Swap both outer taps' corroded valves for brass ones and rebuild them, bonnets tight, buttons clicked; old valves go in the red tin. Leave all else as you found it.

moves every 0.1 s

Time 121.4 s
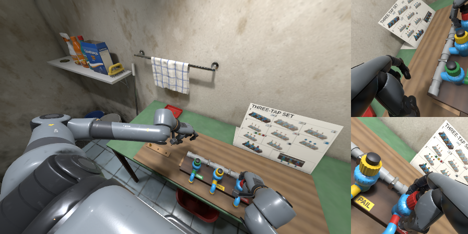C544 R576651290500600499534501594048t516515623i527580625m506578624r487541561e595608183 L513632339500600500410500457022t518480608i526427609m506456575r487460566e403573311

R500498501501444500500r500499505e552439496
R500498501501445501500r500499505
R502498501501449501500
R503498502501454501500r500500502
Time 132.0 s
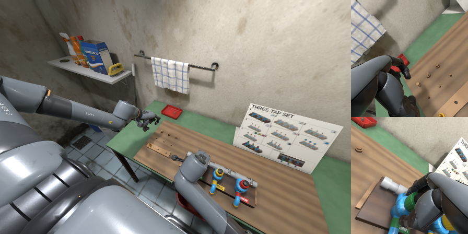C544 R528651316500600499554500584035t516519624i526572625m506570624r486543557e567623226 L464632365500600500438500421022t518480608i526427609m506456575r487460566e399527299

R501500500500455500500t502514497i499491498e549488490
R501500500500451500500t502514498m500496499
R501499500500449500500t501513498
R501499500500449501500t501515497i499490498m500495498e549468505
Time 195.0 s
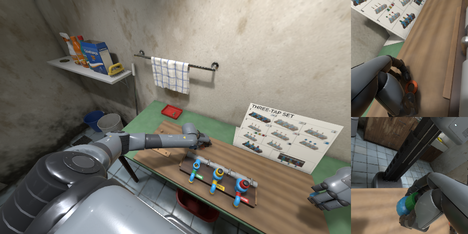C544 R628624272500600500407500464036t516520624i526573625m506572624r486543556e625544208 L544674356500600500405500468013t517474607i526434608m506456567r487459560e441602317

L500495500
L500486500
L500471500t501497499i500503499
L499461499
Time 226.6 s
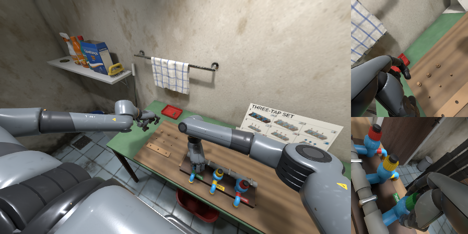C544 R528649316500600500509500400036t517521624i526573625m506572624r486543556e575569278 L464632365500600500438500421022t517481607i526427609m506456574r487460566e388546291

R500500500
hold
hold
hold
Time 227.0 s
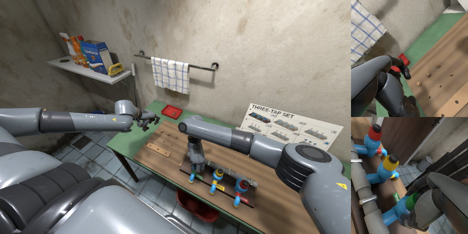C544 R528649316500600500509500400036t517521624i526573625m506572624r486543556e575569278 L464632365500600500438500421022t517481607i526427609m506456574r487460566e388546291

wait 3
R500499499
R500497499
R501496500
R501496500
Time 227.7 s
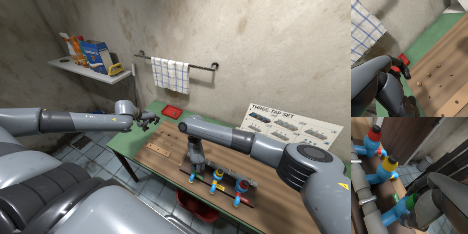C544 R528648316500600500509500400036t517521624i526573625m506572624r486543556e575569278 L464632365500600500438500421022t517481607i526427609m506456574r487460566e388546291

R500498499
R500500498
R500501498
R500502499
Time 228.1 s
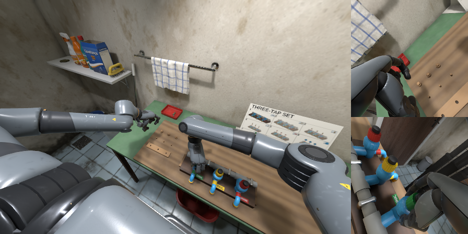C544 R528648315500600500509500400036t517521624i526573625m506572624r486543556e576569278 L464632365500600500438500421022t517481607i526427609m506456574r487460566e388546291

R500503500
R500504500
R500504500
R500499500
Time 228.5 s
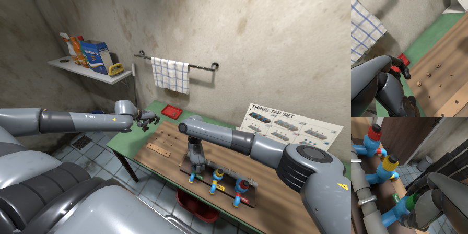C544 R528649315500600500509500400036t517521624i526573625m506572624r486543556e575570278 L464632365500600500438500421022t517481607i526427609m506456574r487460566e388546291

R501499499
hold
hold
R500500500i500489498m499491497
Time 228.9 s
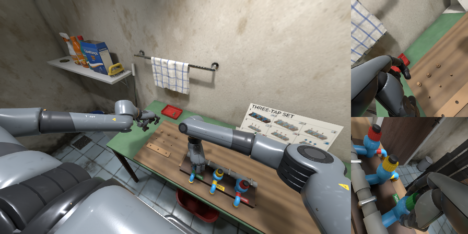C544 R528649315500600500509500400036t517521624i526573625m506572624r486543556e576569278 L464632365500600500438500421022t517481607i526427609m506456574r487460566e388546291

hold
hold
R500495499
R500489499
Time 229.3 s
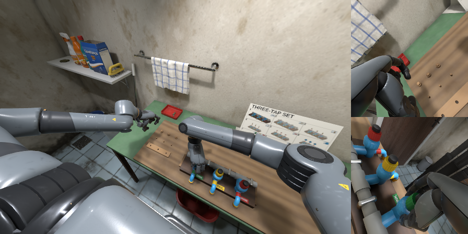C544 R528648315500600500509500400036t517520624i526573625m506572624r486543556e576569278 L464632365500600500438500421022t517481607i526427609m506456574r487460566e388546291

R500484500
R499483501
R498483501
R498484501
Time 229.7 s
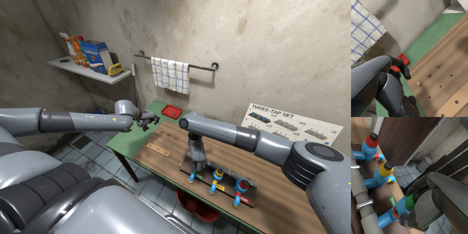C544 R528641315500600500509500400036t517520624i526573625m506572624r486543556e577566278 L464632365500600500438500421022t517481607i526427609m506456574r487460566e388546291

R499489501
hold
hold
hold
R500501499
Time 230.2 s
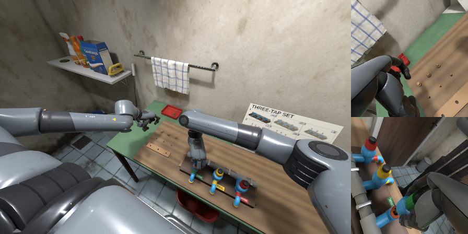C544 R528639316500600500509500400036t517520624i526573625m506572624r486543556e578565278 L464632365500600500438500421022t517481607i526427609m506456574r487460566e388546291

R500503500i500489498m499492498
R501505500i500489498m499492498
R501506500i500489498m499492497
R501506500i500489498m499491497
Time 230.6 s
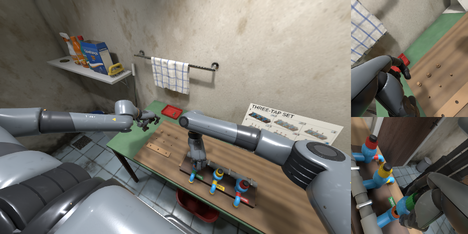C544 R528641316500600500509500400036t517521624i526573625m506572624r486543556e577566278 L464632365500600500438500421022t517481607i526427609m506456574r487460566e388546291

R501505499i500489498m499491497
R501505499i500489498m499492498
R501505500i500489498m499492498
R500505500i500489498m499492498
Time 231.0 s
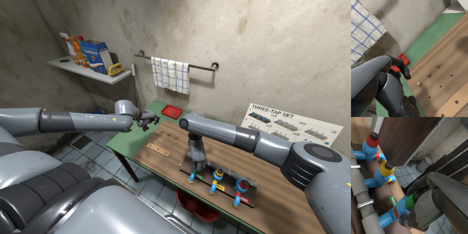C544 R528643316500600500509500400036t517521624i526573625m506572624r486543556e577568278 L464632365500600500438500421022t517481607i526427609m506456574r487460566e388546291

R500505500i500489498m499491497
R500505500i500489498m499491497
R500505500i500489498m499491497
R500506499i500489497m499491497e498499501
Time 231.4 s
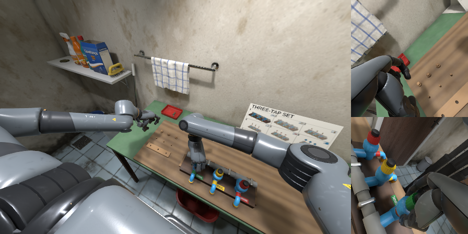C544 R528646316500600500509500400036t517521624i526573625m506572624r486543556e576569278 L464632365500600500438500421022t517481607i526427609m506456574r487460566e388546291

R501506499i500489497m499491497
R501504500i500489498m499492497
hold
hold
